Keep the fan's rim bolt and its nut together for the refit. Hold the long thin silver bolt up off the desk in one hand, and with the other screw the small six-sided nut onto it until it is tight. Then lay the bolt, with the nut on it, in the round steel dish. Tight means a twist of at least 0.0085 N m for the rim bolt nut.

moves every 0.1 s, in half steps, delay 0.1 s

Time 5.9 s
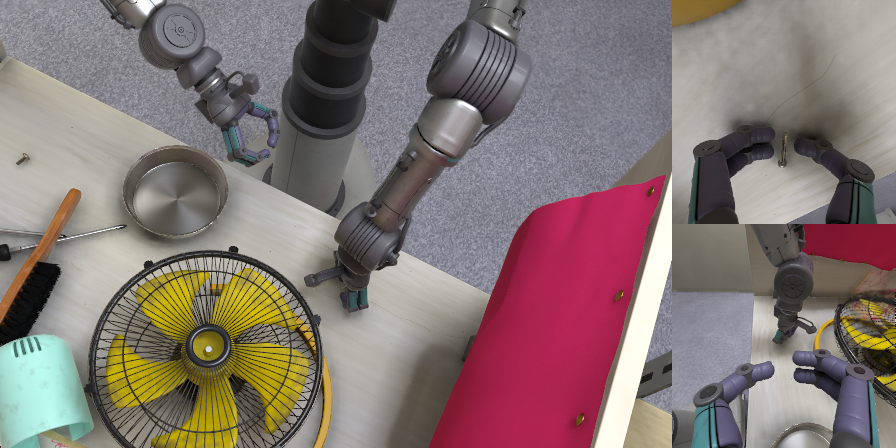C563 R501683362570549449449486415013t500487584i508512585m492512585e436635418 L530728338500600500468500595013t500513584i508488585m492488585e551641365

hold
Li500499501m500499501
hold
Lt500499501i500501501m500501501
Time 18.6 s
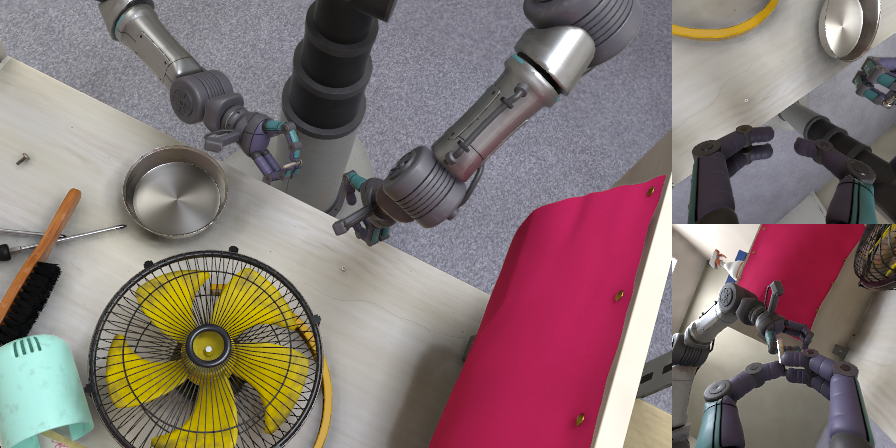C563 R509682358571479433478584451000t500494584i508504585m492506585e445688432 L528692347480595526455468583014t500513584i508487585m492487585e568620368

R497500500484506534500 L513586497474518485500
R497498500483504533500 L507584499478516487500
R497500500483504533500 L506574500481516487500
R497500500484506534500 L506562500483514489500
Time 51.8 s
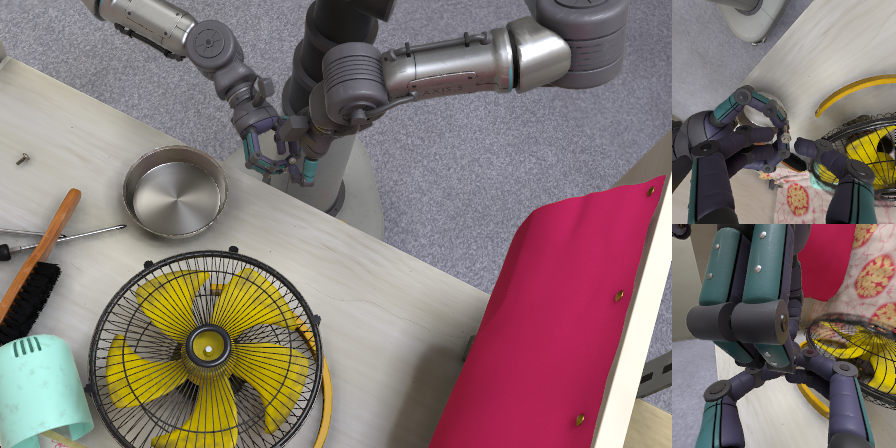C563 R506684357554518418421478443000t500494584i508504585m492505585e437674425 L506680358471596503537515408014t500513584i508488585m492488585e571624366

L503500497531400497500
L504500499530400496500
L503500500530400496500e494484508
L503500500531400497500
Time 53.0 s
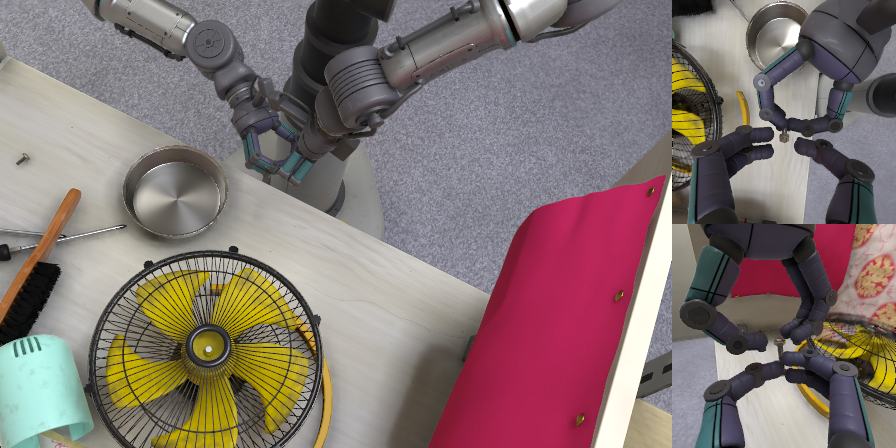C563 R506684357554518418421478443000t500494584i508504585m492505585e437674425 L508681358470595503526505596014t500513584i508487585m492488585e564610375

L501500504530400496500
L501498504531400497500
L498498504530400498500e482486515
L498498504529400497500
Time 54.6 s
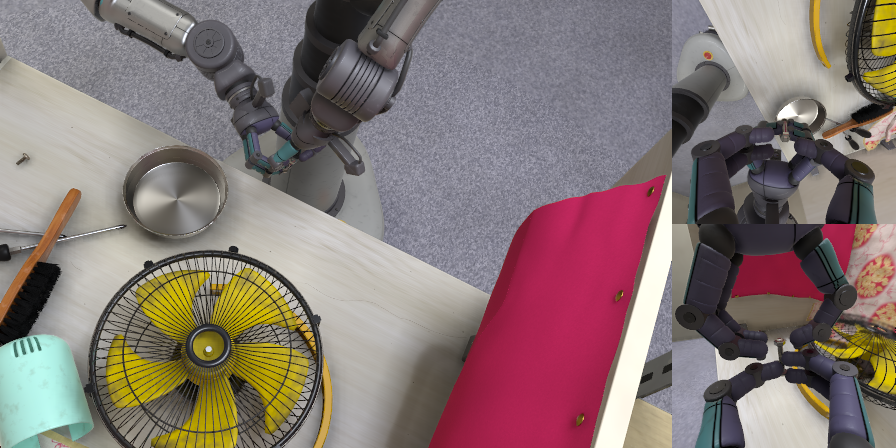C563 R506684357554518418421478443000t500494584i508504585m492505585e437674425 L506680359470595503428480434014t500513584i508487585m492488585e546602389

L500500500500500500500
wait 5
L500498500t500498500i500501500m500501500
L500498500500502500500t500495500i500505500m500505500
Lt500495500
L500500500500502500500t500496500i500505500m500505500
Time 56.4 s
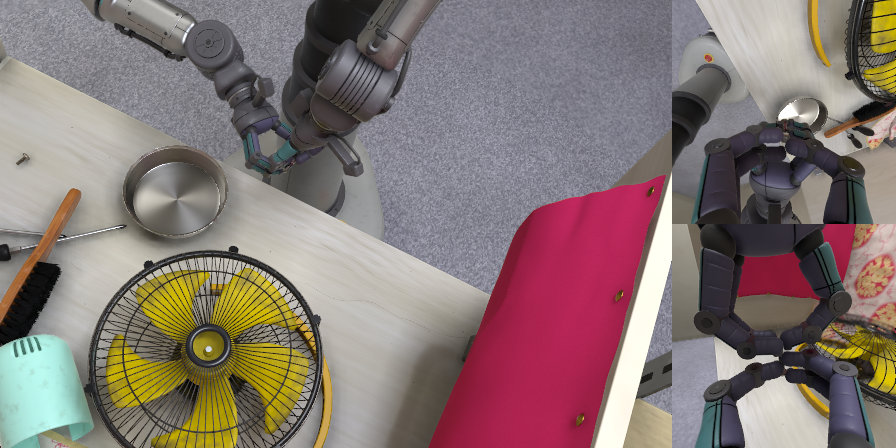C563 R506684357554518418421478443000t500494584i508504585m492505585e437674425 L506680359471596503422478442000t500507583i508494584m492498583e547602389

L503500503477578504500
L504500502471594503500
L503500500469600503500i500504498
L503500500469600503500
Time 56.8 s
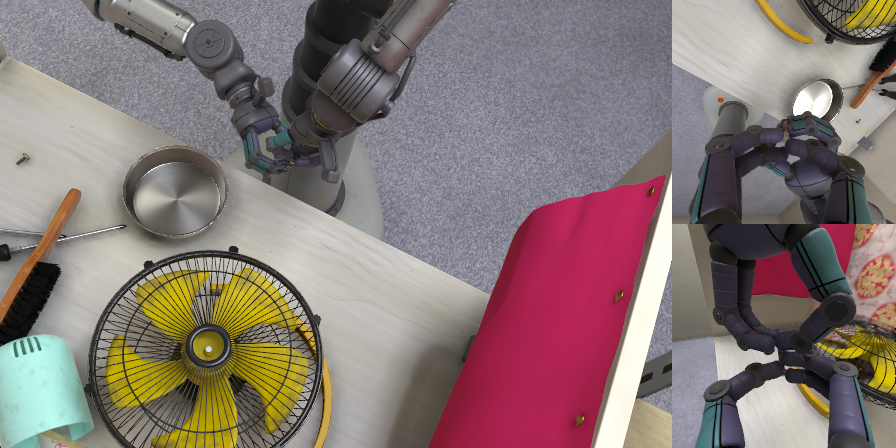C563 R506684357554518418421478443000t500494584i508504585m492505585e437674425 L507680359471596503405471507000t500506583i508494584m492499583e551603385

L504500499470600504500t500496498i500505498
L504500499470600504500
L503500497469600503500m500501500e529514476
L502500499469600503500i500506497
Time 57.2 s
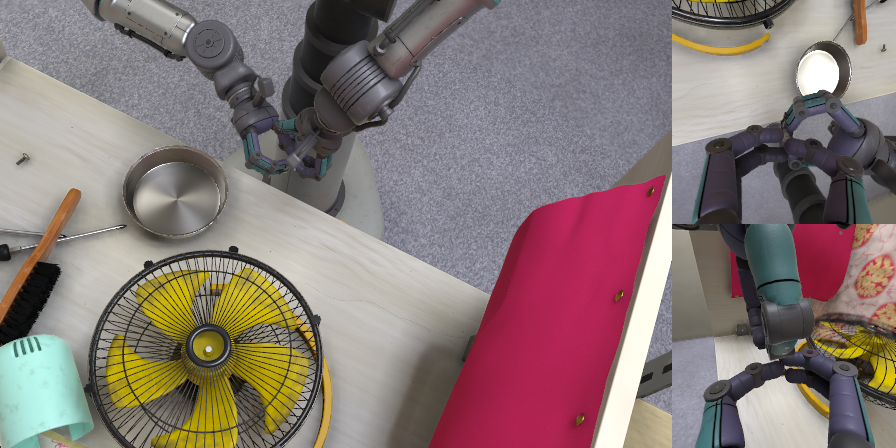C563 R506684357554518418421478443000t500494584i508504585m492505585e437674425 L507681359470595503439478576000t500506583i508494585m492499583e558605380

L500500497469600503500t500496498
L500500497469600503500
L500500497469600503500
L500500497470600502500i500507496m500502499
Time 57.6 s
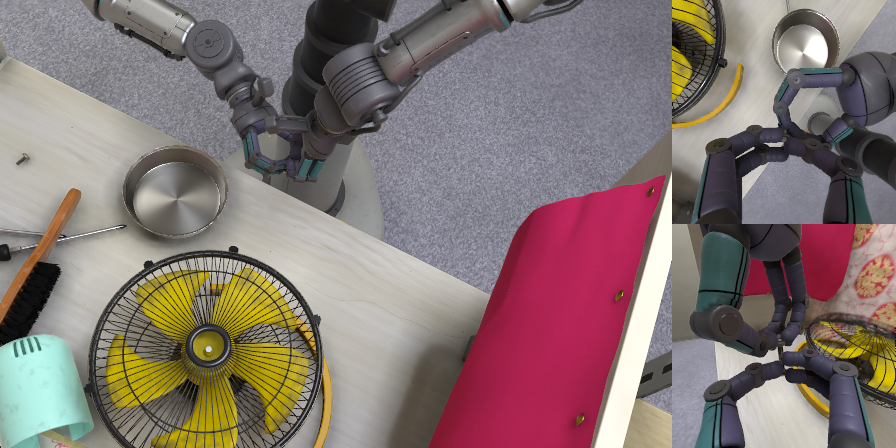C563 R506684357554518418421478443000t500494584i508504585m492505585e437674425 L507681358470596503509500600000t500506584i508494585m492499583e562609376

L497498497470600502500t500496497e523526478
L497498497470600504500
L497500497470600504500t500495497
L497498500469600503500t500496498i500506497
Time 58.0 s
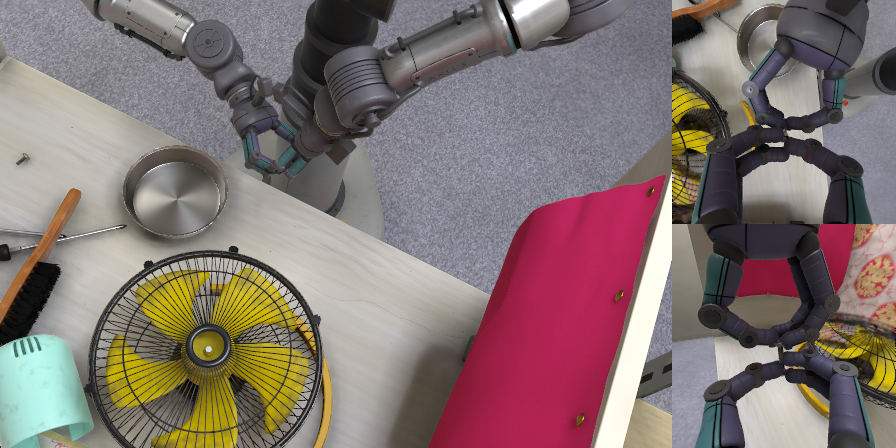C563 R506684357554518418421478443000t500494584i508504585m492505585e437674425 L507681357470595503568518571000t500506584i508494585m492500583e566613372

L497498500469600503500t500498499i500505497m500499500
L497498500470600504500
L496500501469600503500i500504497
L496500501469600503500e508522488
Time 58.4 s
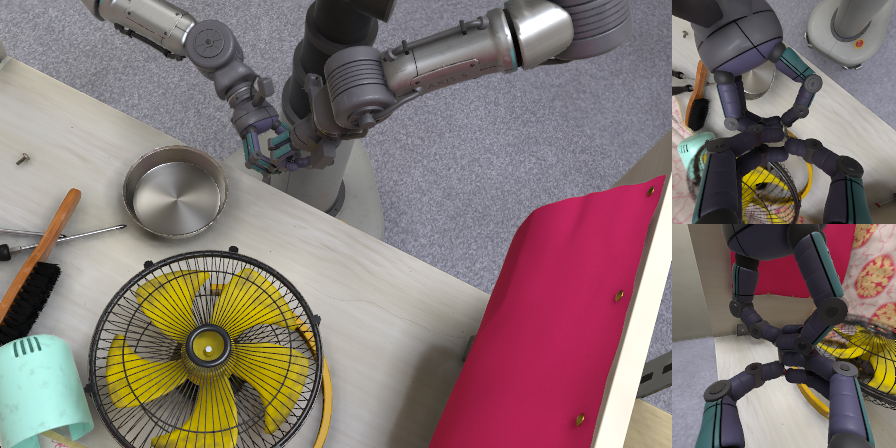C563 R506684357554518418421478443000t500494584i508504585m492505585e437674425 L506680357470595503595530491000t500506584i508495585m492499583e569619369

L497498503470600502500
L497498503469600503500i500505497m500501500
L498498504469600503500t500498499e508522491
L497498505469600503500
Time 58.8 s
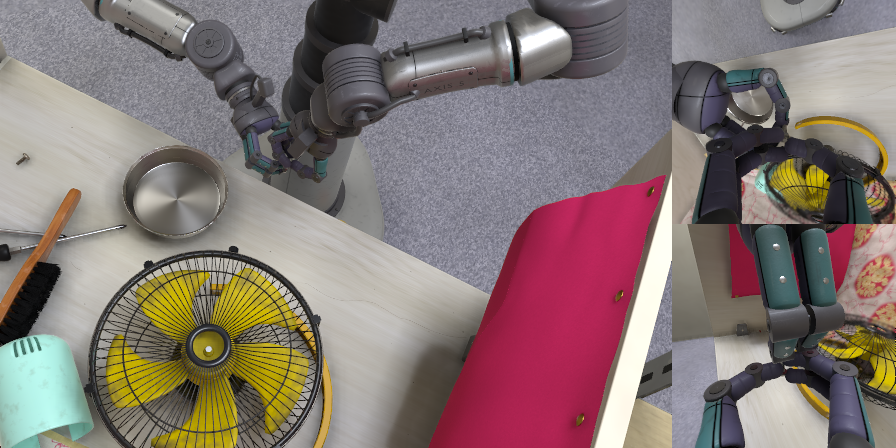C563 R506684357555518418421478443000t500494584i508504585m492505585e437674425 L506680358471596503560521423000t500506584i508495585m492499583e571623367

L498500504470600504500i500504498
L500500506470602502500
L501500504469602503500
L501500504469600503500m500499500e508518494
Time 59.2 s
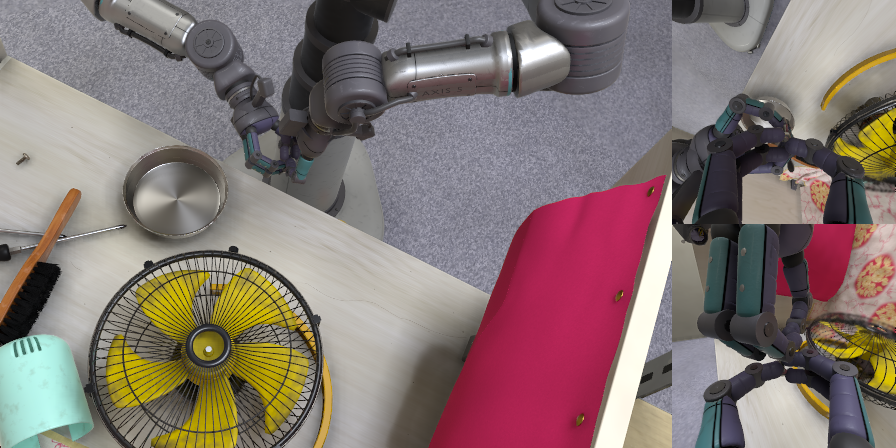C563 R506684357554518418421478443000t500494584i508504585m492505585e437674425 L506680358471596503499503400000t500507584i508495585m492499583e571626366

L501500504469600503500t500497499i500504497
L501500504471596503500
L501500502478572502500
L501500502486544502500
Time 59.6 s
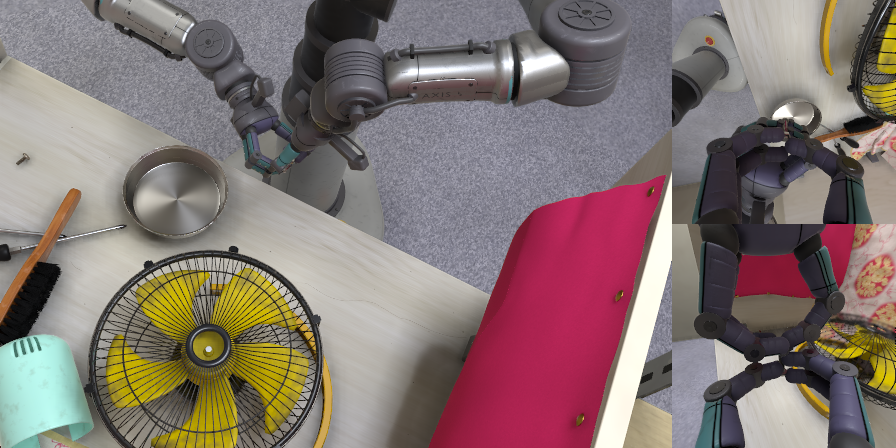C563 R506684357554518418421478443000t500494584i508504585m492505585e437674425 L506680359471596503431481430000t500506584i508494585m492498583e573629365

L501500502493520501500
Li500505497m500501500
hold
L500500500500500500500
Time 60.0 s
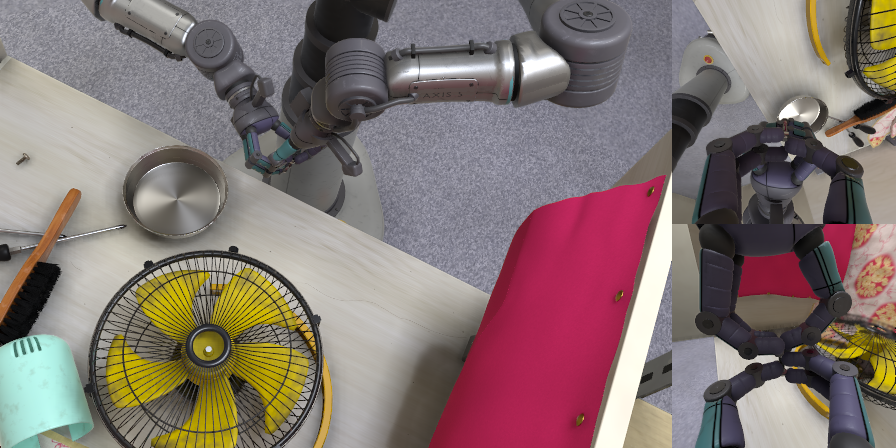C563 R506684357554518418421478443000t500494584i508504585m492505585e437674425 L506680359471596503425479437000t500506584i508494585m492499583e573629365

hold
hold
Lt500498499i500504498
L500500500500498500500t500499500i500501499
L500500500502496499500t500501500i500499500
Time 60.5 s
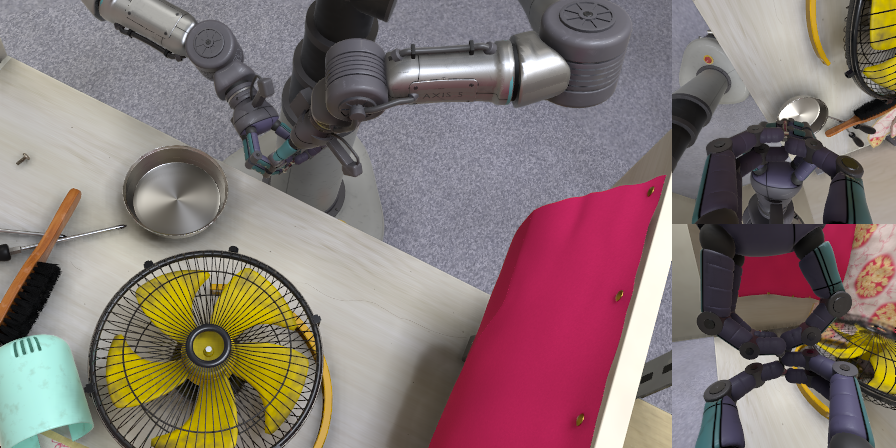C563 R506684357554518418421478443000t500494584i508504585m492505585e437674425 L506680359471596503425479437000t500506584i508494585m492499583e573629365

Lm500499500
L498500501501496502500t500501500i500499500m500498500
L498500501503492500500t500502500i500499500
L500500500509470498500t500504500i500497500m500496500
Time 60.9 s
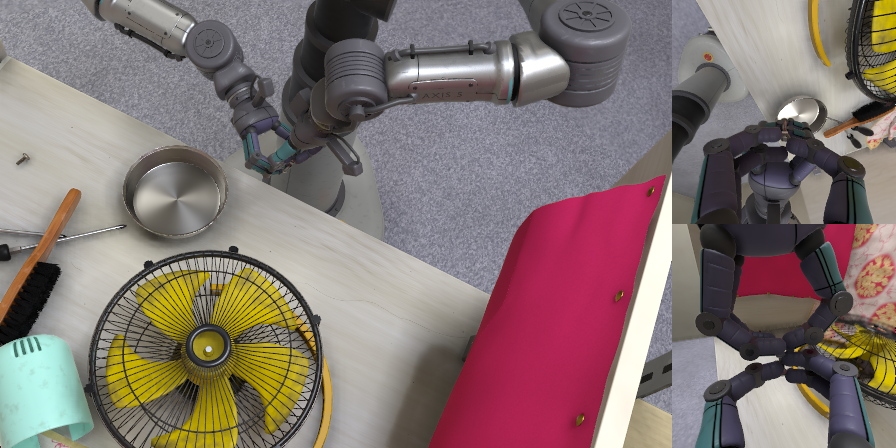C563 R506684357554518418421478443000t500494584i508504585m492505585e437674425 L506680359471596503428480434001t500508584i508492585m492498583e573629365

L499498498517444499500t500507500i500493500m500491501e498498501
L499498498524422498500t500505500i500495500
L500498497529408497500t500502500m500493501
L497498497529402497500
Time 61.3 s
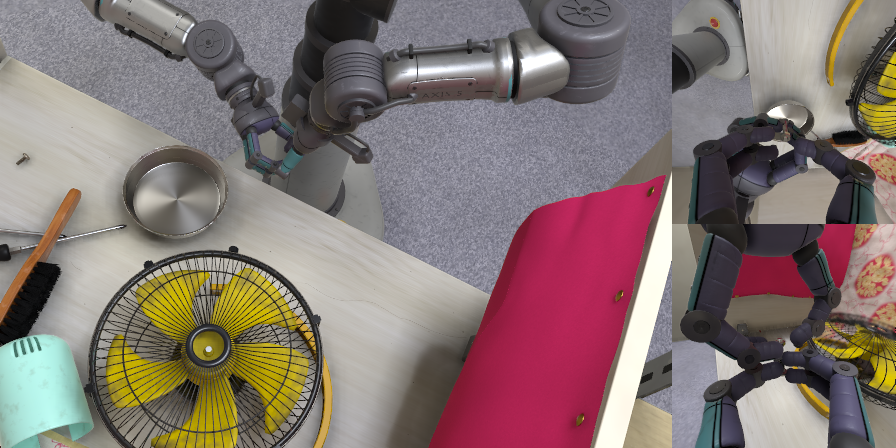C563 R506684357554518418421478443000t500494584i508504585m492505585e437674425 L506680358471596503473495404013t500513584i508487585m492490584e572627365

L499500496531400497500e497490503
L502500496531400497500i500501500
L502500496531400497500
L502500499531400497500
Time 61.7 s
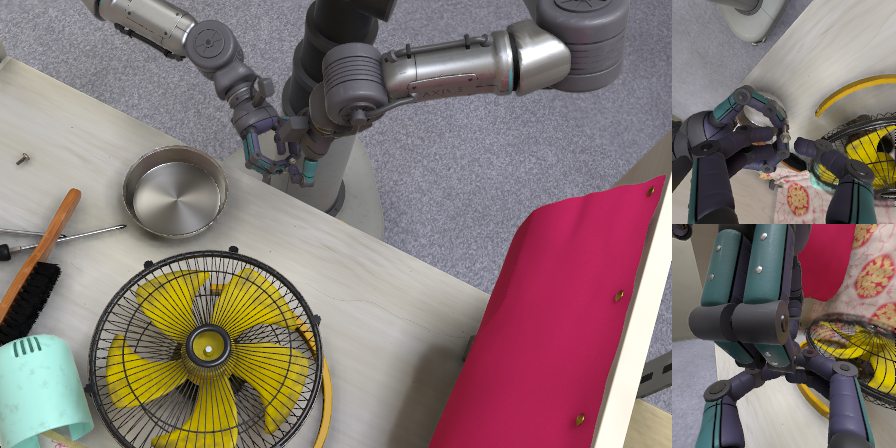C563 R506684357554518418421478443000t500494584i508504585m492505585e437674425 L506680357470595503545517412014t500513584i508488585m492488585e571624366

L502500499530398496500e495486507
L503500497530398496500
L503500497531400497500
L504500499531400497500
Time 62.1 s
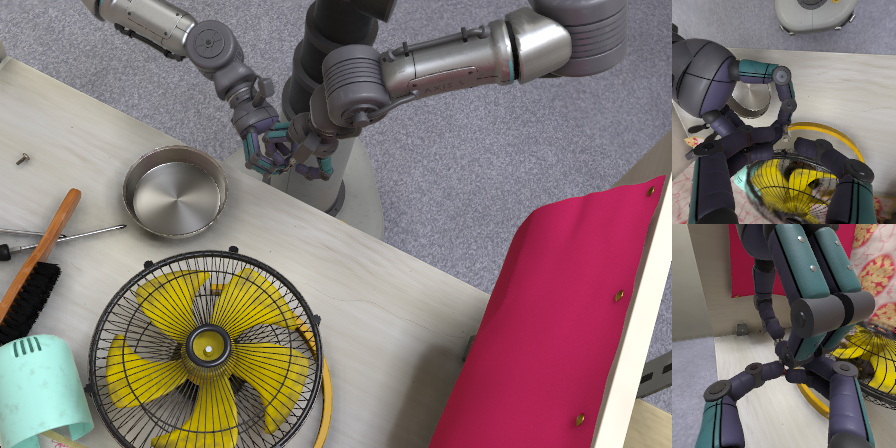C563 R506684357554518418421478443000t500494584i508504585m492505585e437674425 L506680357471596503592529473014t500513584i508488585m492488585e569620368

L506500500531400497500
L504500502531400497500e495482509
L503500503530400496500
L504502502530400496500
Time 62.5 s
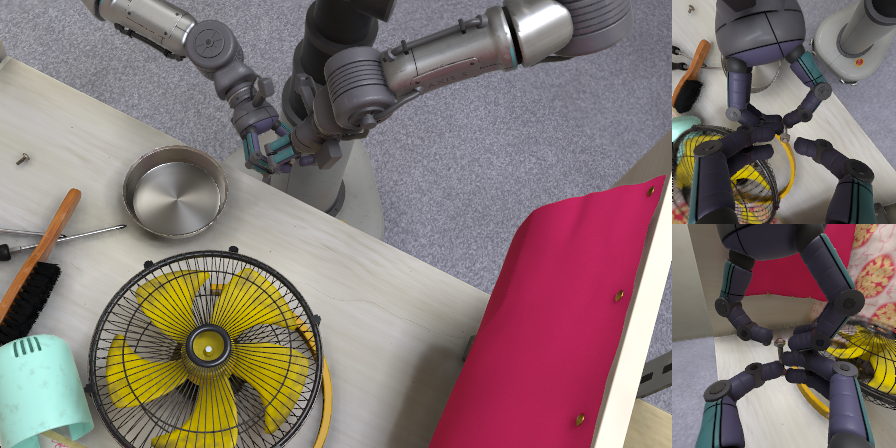C563 R506684357554518418421478443000t500494584i508504585m492505585e437674425 L507680357471596504588525541013t500513584i508488585m492488585e568617370

L503500503530400498500
L503500503530400498500
L503500503531400497500e484480516
L501500504531400497500
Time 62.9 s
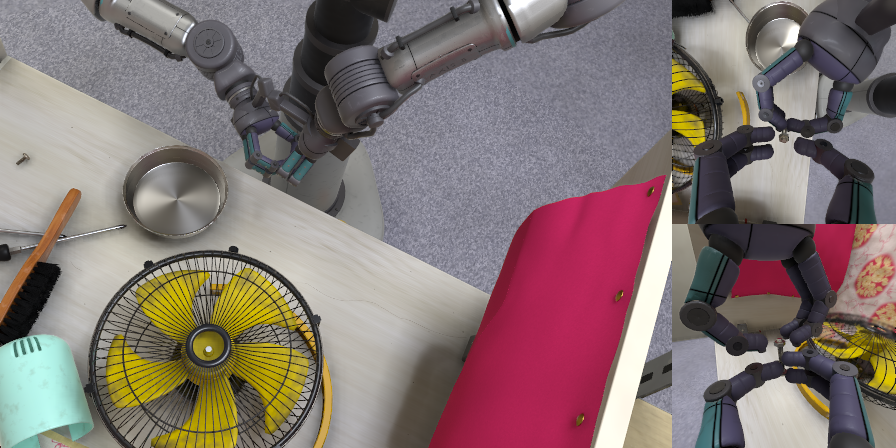C563 R506684357554518418421478443000t500494584i508504585m492505585e437674425 L508681358470595503526505596013t500513584i508488585m492488585e564611374

L501500504530400496500
L500498503530400496500
L498498504531400497500
L498498504531400497500e480486517
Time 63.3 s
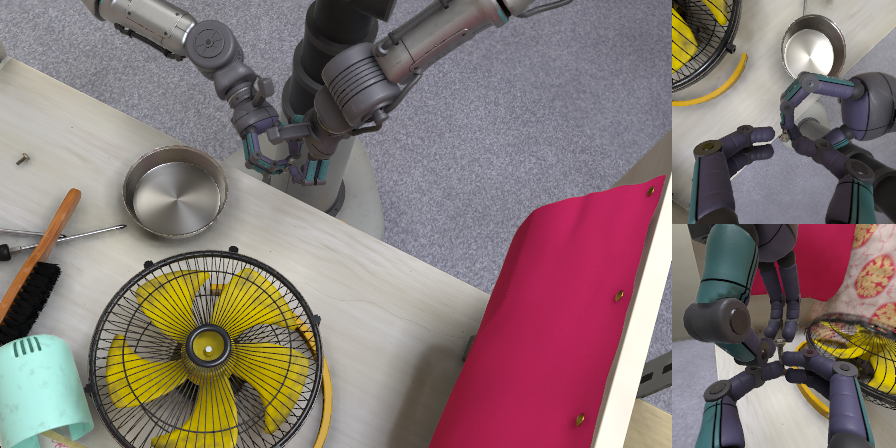C563 R506684357554518418421478443000t500494584i508504585m492505585e437674425 L507681358471596503453483587013t500513584i508488585m492488585e559606379

L498498504530400496500
L497498503530400496500
L497500503530400498500
L498498501530400498500
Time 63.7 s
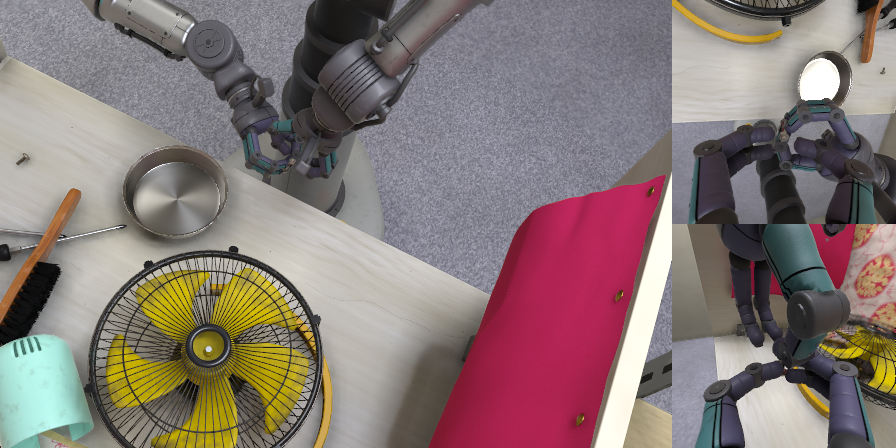C563 R506684357554518418421478443000t500494584i508504585m492505585e437674425 L507680359470595503408471525013t500513584i508488585m492488585e553603383

L498498501531400497500
L496498501530402496500e476496518
L497498500529406497500
L499498498522428498500
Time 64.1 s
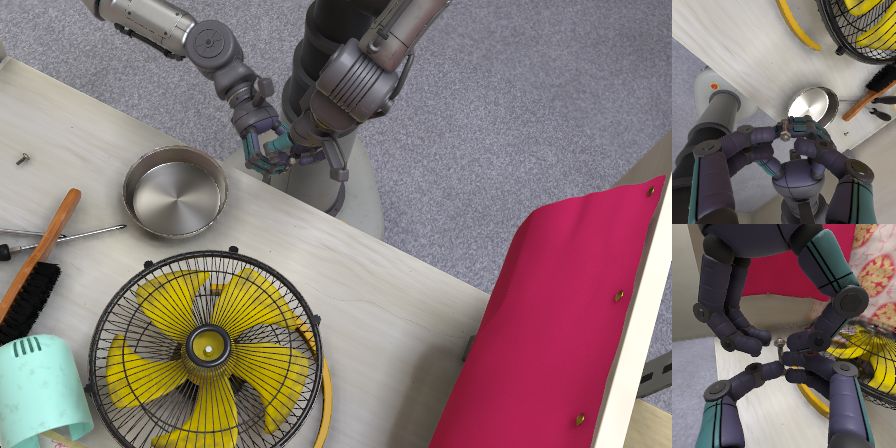C563 R506684357554518418421478443000t500494584i508504585m492505585e437674425 L506680359471596503416476451013t500513584i508488585m492488585e548602387

L499500498514456498500
L498500501507480499500
hold
hold
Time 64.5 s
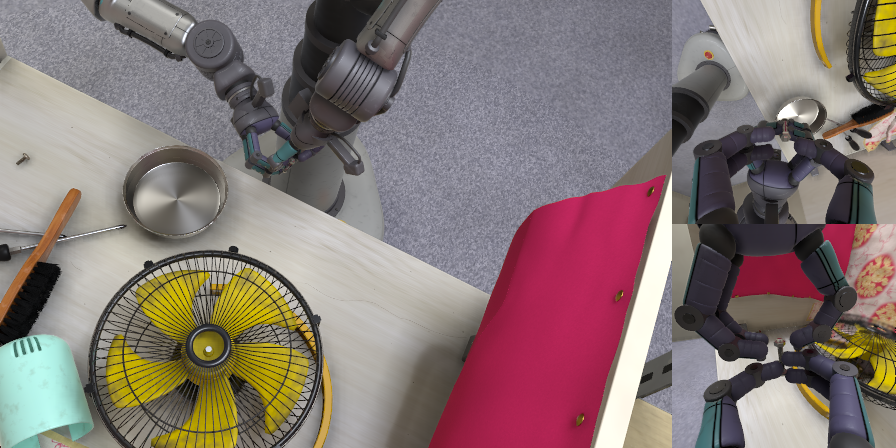C563 R506684357554518418421478443000t500494584i508504585m492505585e437674425 L506680359471596503428480433013t500513584i508488585m492488585e546602389

hold
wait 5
L502500499500498500500t500497500i500504500m500503500
L500500497501494502500t500495500i500505500m500505500
L500498500503492500500i500506499
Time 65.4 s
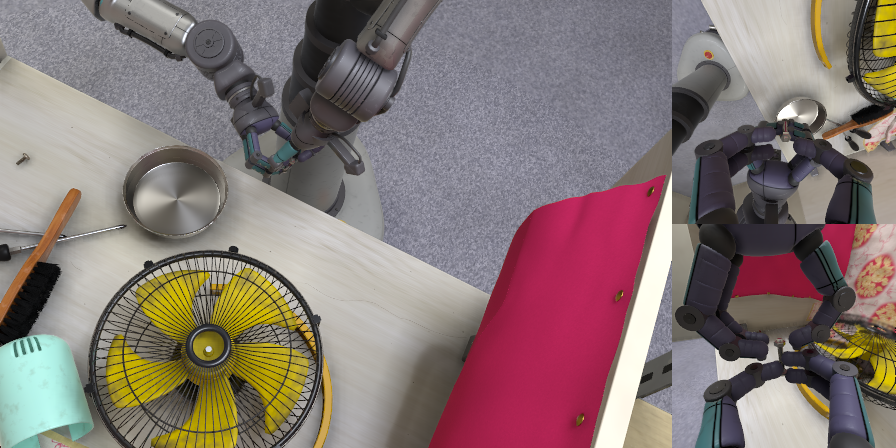C563 R506684357554518418421478443000t500494584i508504585m492505585e437674425 L506680359471596503429480432011t500512584i508490585m492489585e546602389

L500498500502494499500t500496500i500506500m500505500
L500500500502496499500t500497500i500505500m500505500
L500500500t500496500i500500499m500505500
Lt500501499i500501499m500503500
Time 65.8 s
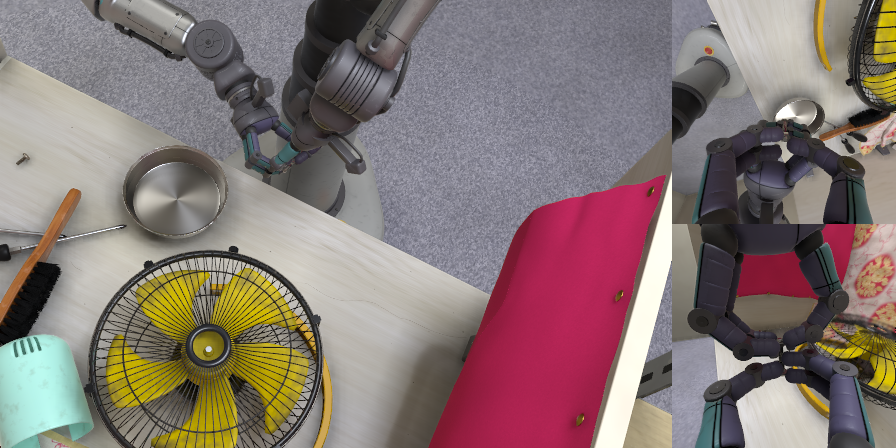C563 R506684357554518418421478443000t500494584i508504585m492505585e437674425 L506680359471596503432482429001t500507585i508494586m492495585e546602389

Lt500499498i500503498m500500499
Lt500498497i500506497m500501498
L500500500498504501500t500498498i500504498m500500499
L501500502491528502500i500504499
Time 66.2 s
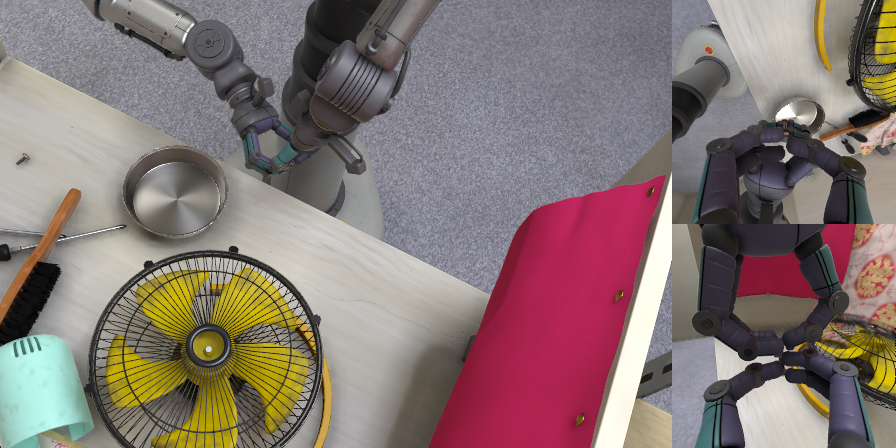C563 R506684357554518418421478443000t500494584i508504585m492505585e437673425 L506680359471596503431481430000t500507584i508495585m492497583e546602389

L501498502483556501500t500498499
L501498502476580502500
L504500502471594503500
L504500502469600503500t500497498i500504498m500501500
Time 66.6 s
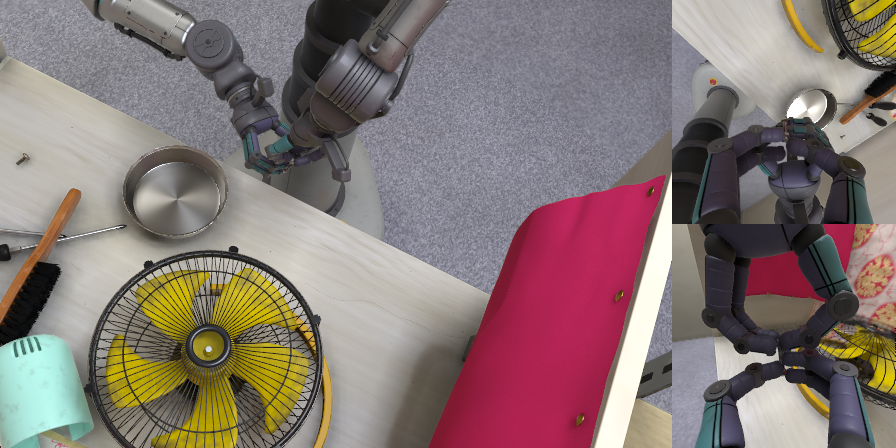C563 R505684357554518418421478443000t500494584i508504585m492505585e437673425 L506680359471596503408473471000t500507584i508495585m492497583e548603387

L503500500469602503500
L503500500470602504500e532512476
L503500500470600504500
L503500497469600503500t500497498i500505498
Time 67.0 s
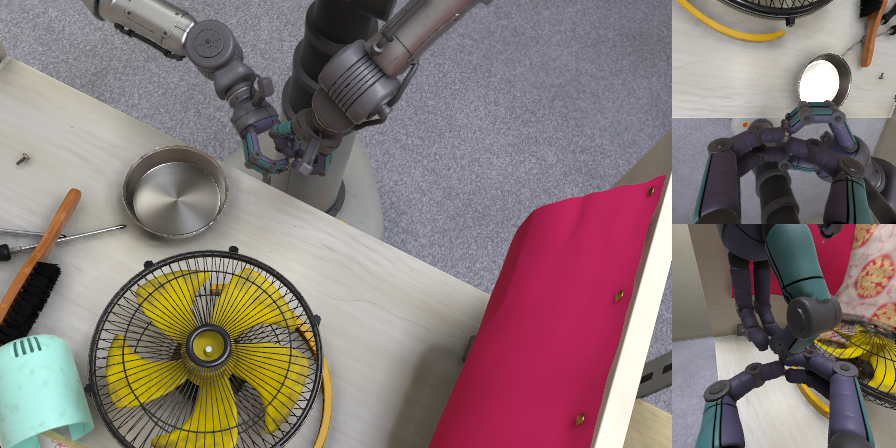C563 R506684357555518418421478443000t500494584i508504585m492505585e437674425 L507681359471596504417473548000t500507584i508495585m492498583e555604382

L502500499469602503500
L502500499470602504500
L502500496470602504500t500497498m500501500e529520476
L500500497469602503500t500496497i500505497
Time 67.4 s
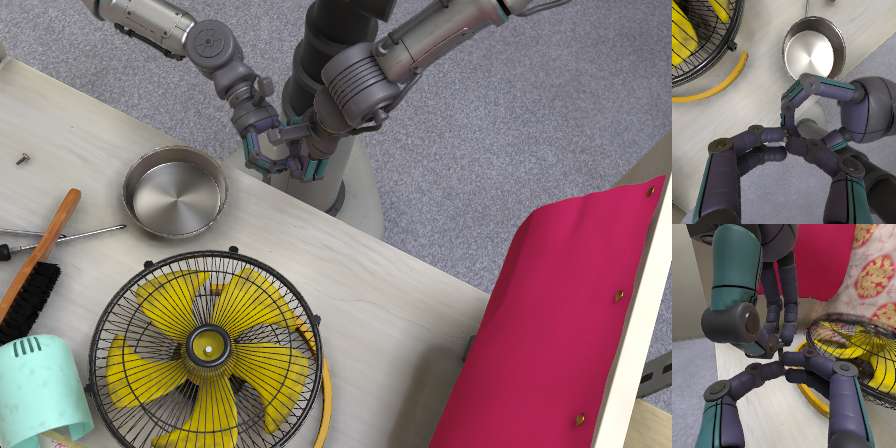C563 R506684357554518418421478443000t500494584i508504585m492505585e437674425 L507681358471596504485492599000t500507584i508495585m492498583e562608377

L500500497469600503500m500501499
L499500498469600503500
L497498497469602503500e522526479
L497498497470602504500
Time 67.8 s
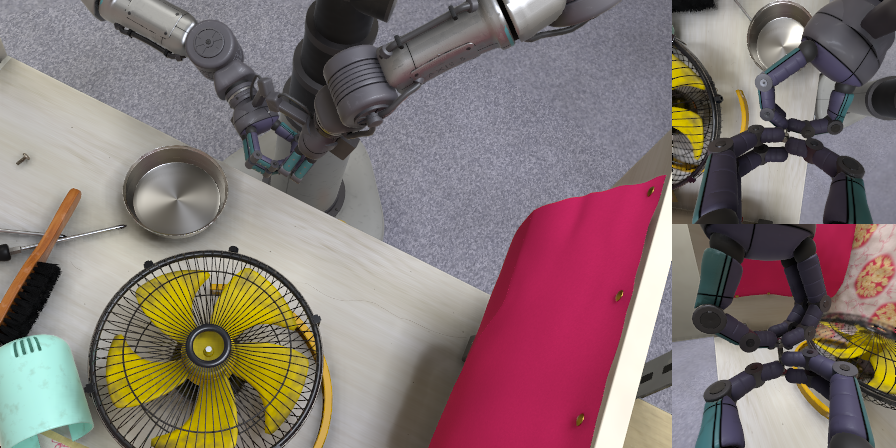C563 R506684357554518418421478443000t500494584i508504585m492505585e437674425 L507681357471596503558515580000t500507584i508495585m492499583e566613372

L499498498470602504500t500498499i500504498m500499501
L497498500469602503500
L496498501469602503500
L496498501469602503500
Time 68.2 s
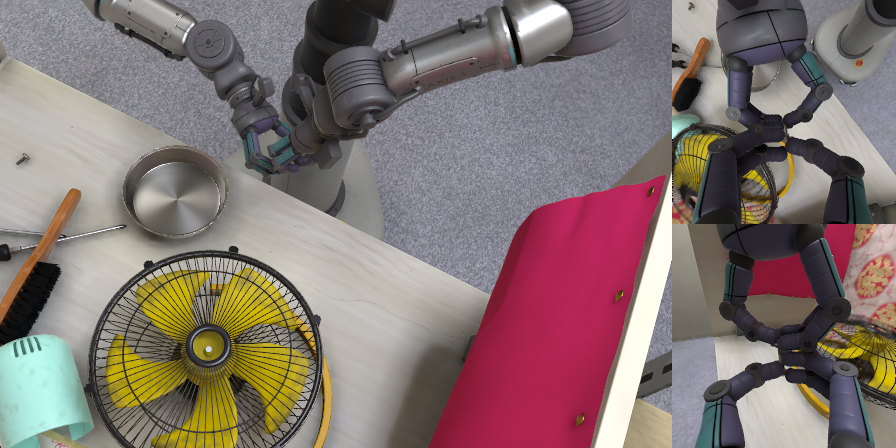C563 R506684357554518418421478443000t500494584i508504585m492505585e437674425 L507680357471596503595529513000t500507584i508495585m492498583e569618369

L496498501469600503500e511524488
L497498503469600503500
L497500503470602504500
L497500503469602503500
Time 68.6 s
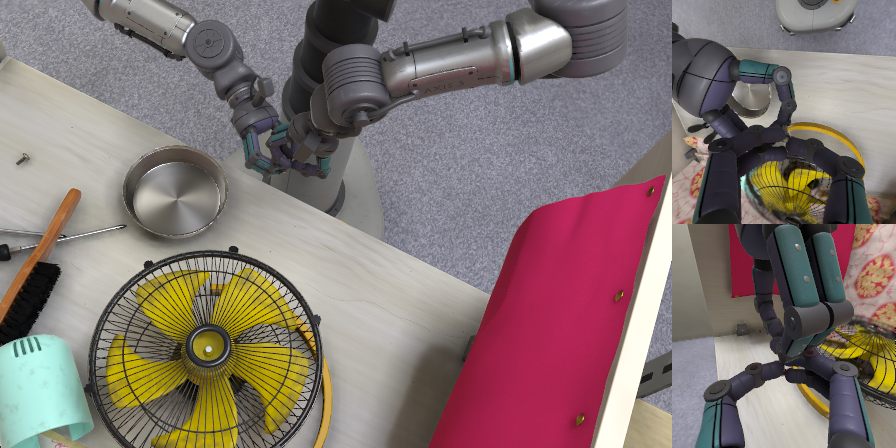C563 R506684357554518418421478443000t500494584i508504585m492505585e437674425 L506680357471596503575525439000t500507584i508495585m492498584e570623367

L498498504469602503500t500497498
L500498506469602503500e506520492
L498500504469602503500
L500500503469602503500
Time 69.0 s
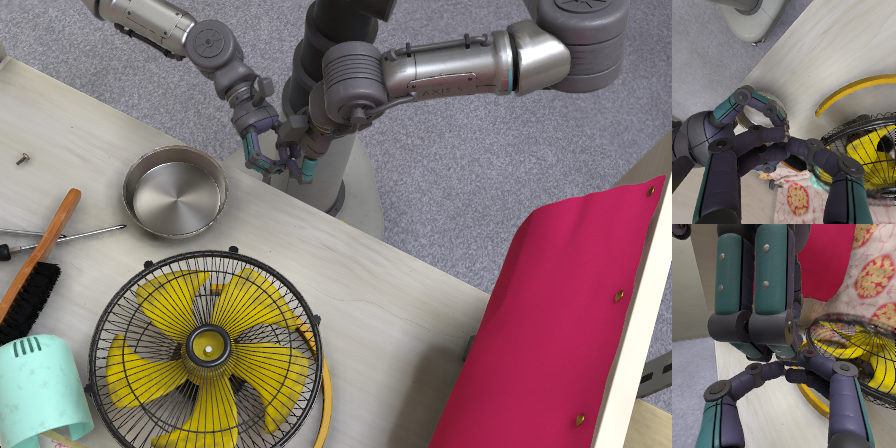C563 R506684357554518418421478443000t500494584i508504585m492505585e437674425 L505680358471596503509506401000t500507584i508495585m492498584e571626366

L501500504469602503500
L501500504469602503500
L503500503471598503500e506518495
L503500503478574502500
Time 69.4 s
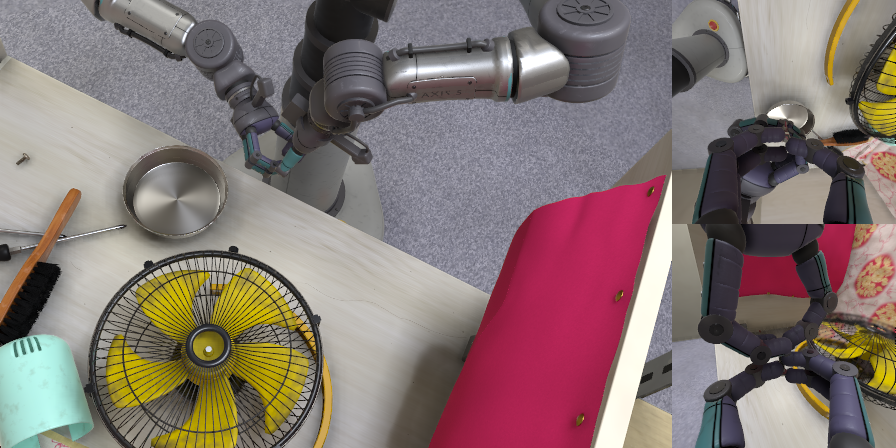C563 R506684357554518418421478443000t500494584i508504585m492505585e437674425 L506680359471596503439484422000t500507584i508495585m492498584e572629365

L501500502486544502500
L498498501493520501500
hold
L500500500
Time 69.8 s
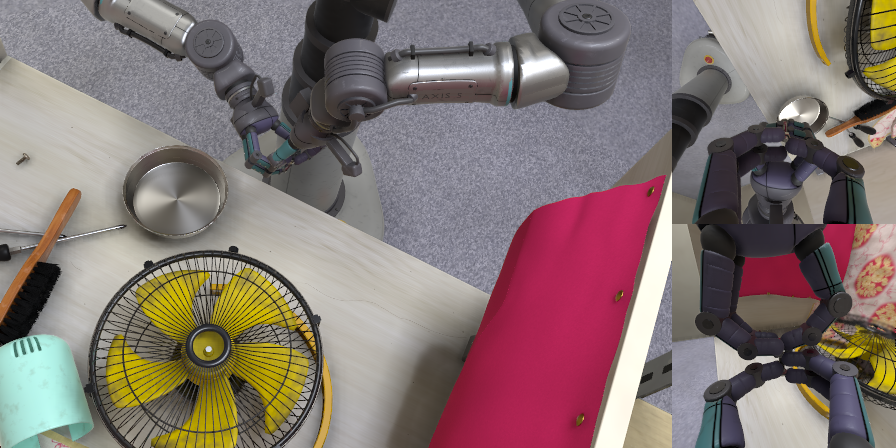C563 R505684357554518418421478443000t500494584i508504585m492505585e437674425 L506680359471596503425479438000t500507584i508495585m492498584e573630365

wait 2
Lt500499500i500501500
L500498500500498500500t500501500i500499500
L500498500501496502500m500499500
Ri500491495 Lt500501500i500499500m500498500
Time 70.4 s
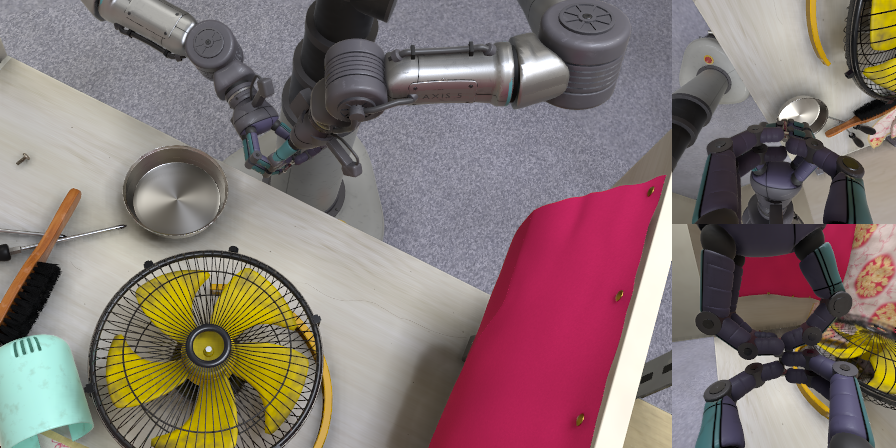C563 R506684357554518418421478443000t500494584i508504585m492505585e437674425 L506680359471596503425479437000t500507585i508494586m492498584e573630365

L498500501502498499500t500502500m500498500
L498500501502492499500t500504500i500497500m500496500
L500500500509470498500t500506500i500493499m500492501
L500500500517444499500t500504500
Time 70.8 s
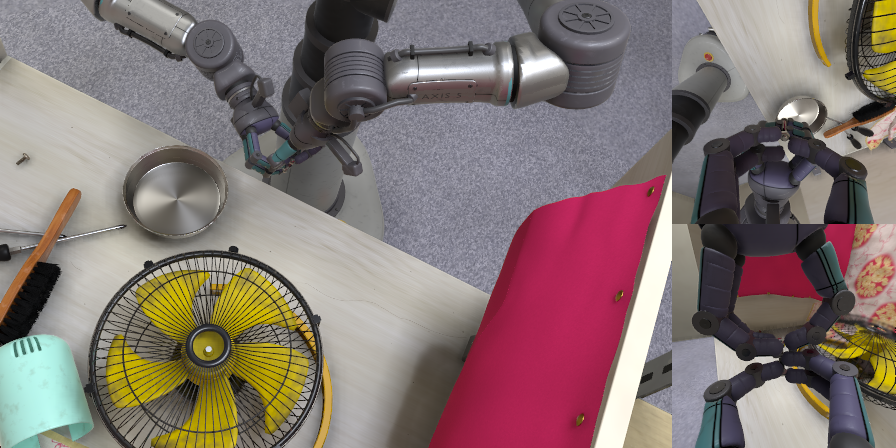C563 R506684357554518418421478443000t500494584i508504585m492505585e437674425 L506680359471596503430480432005t500510584i508492586m492495583e573629365

L499498498524422498500i500496499m500494501e498494501
L497498497529408497500i500499500
L499500496531400497500i500501500
L500500497531400497500
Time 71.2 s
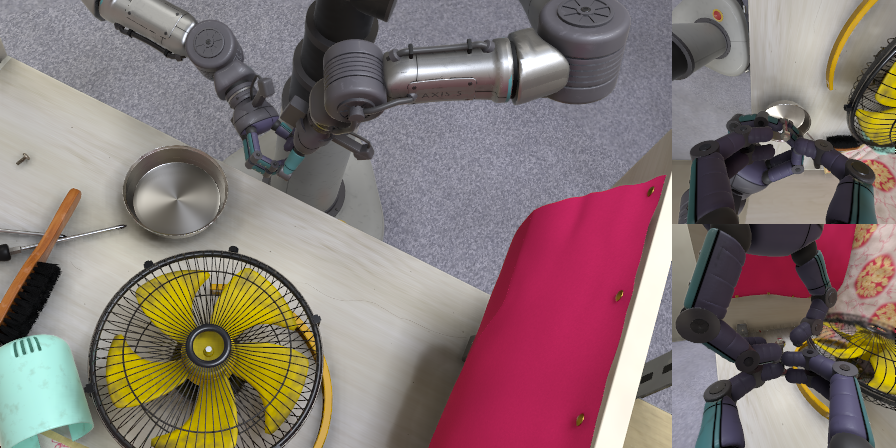C563 R506684357554518418421478443000t500494584i508504585m492505585e437673425 L505680358471596503472495404014t500513584i508487585m492488585e572628365

L500498497531400497500e495488504
L502500496530400496500
L502500496530400496500
L503500497531400497500e495486507
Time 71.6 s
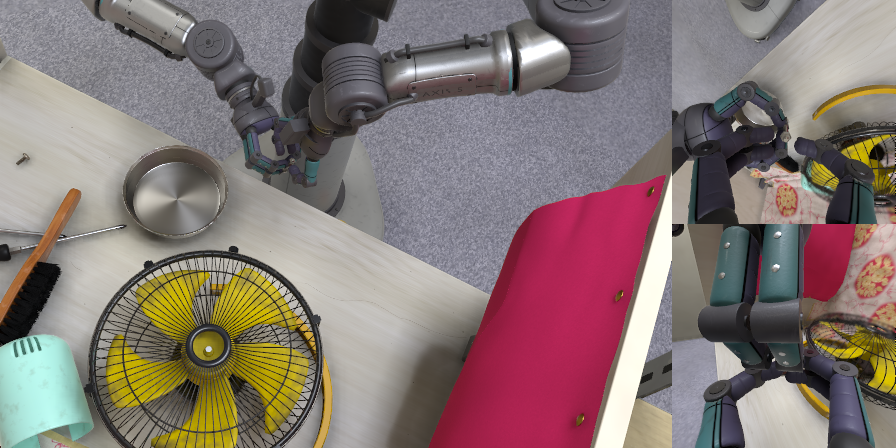C563 R506684357554518418421478443000t500494584i508504585m492505585e437673425 L506680357471596503553519418014t500513584i508488585m492488585e570623367

L503500497531398497500
L504500499531398497500
L503500500529400497500e496482508
L503500500530400496500
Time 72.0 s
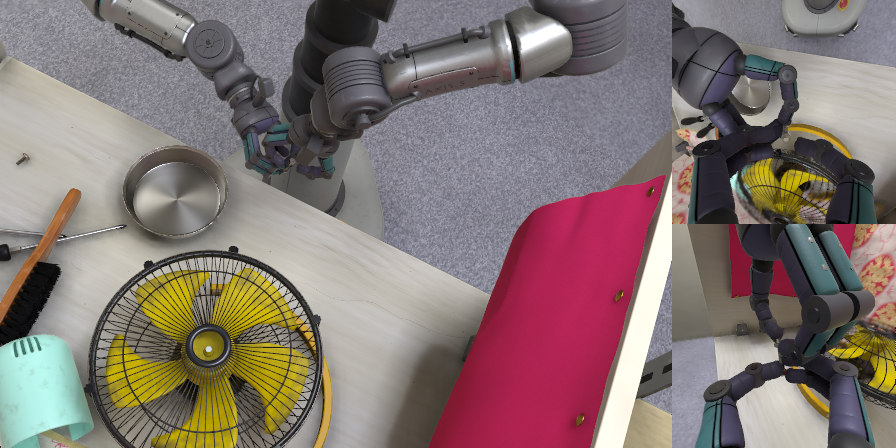C563 R506684357554518418421478443000t500494584i508504585m492505585e437674425 L506680357471596503594530483014t500513584i508488585m492488585e569620368

L503500500531400497500
L504502502530400498500
L504500502531400497500
L503500503531400497500
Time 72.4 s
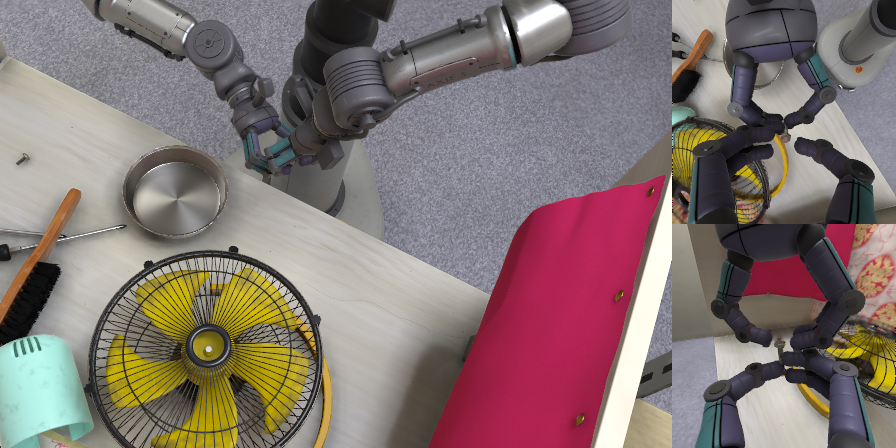C563 R506684357554518418421478443000t500494584i508504585m492505585e437674425 L507681357471596503584524549014t500513584i508488585m492488585e568616370

L503500503531400497500e486480514
L501500504530400496500
L501500504530400496500
L501498504531400497500e483480517
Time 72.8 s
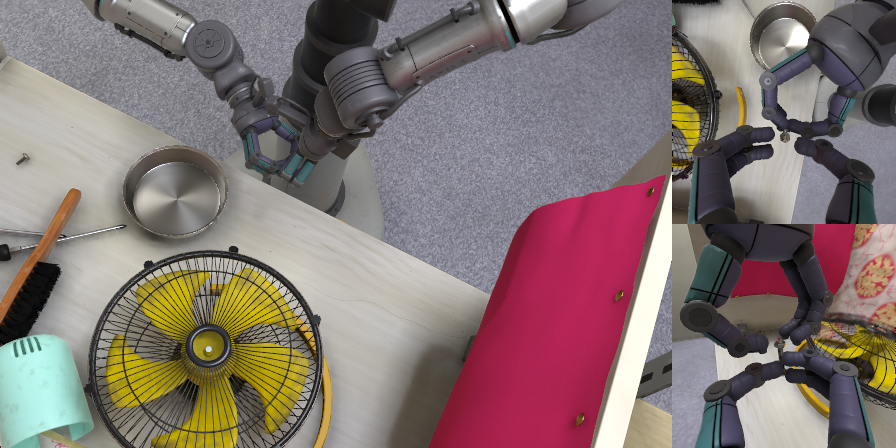C563 R506684357554518418421478443000t500494584i508504585m492505585e437674425 L507681358471596503517502599014t500513584i508488585m492488585e563610375

L501498504530400498500
L501500504529400497500
L498500504530400496500
L497498503531400497500
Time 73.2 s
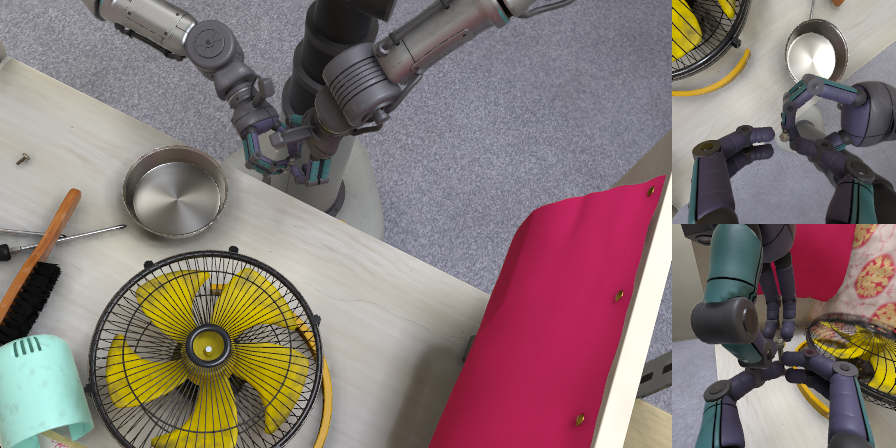C563 R506684357554518418421478443000t500494584i508504585m492505585e437674425 L508681359471596503445481581014t500513584i508488585m492488585e558606380

L497498503531400497500e480490517
L497498503531400497500
L497498503530400496500
L496498501530402496500
